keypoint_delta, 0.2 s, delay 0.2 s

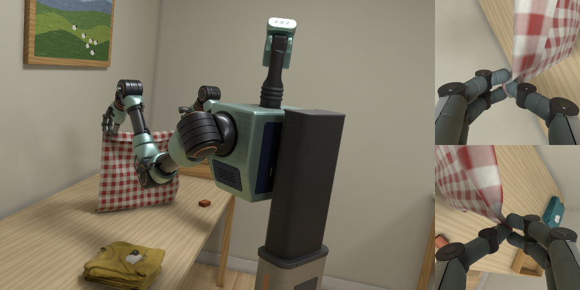R -112 302 1765, -40 75 52, -33 -65 68, 0, tips 0 -6 142, 12 6 145, -12 6 144. L -387 302 1546, -41 76 51, 47 65 -59, 0, tips 0 6 143, 12 -6 144, -12 -7 144. Base. Camera 646, 2 19 98, 99 -12 0

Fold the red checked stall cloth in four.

R517516486499506490497507490t500518489i500485493m500485493 L513516483507508491502503497t500482489i500514493m500514494 B500500500
